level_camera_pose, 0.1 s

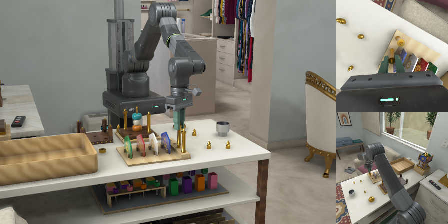R 44 455 1551, 0 100 -1, -63 0 -77, 18. Base. Camera 564, 0 25 97, 100 0 0
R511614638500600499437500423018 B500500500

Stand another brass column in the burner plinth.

R509605641500600499437500423000
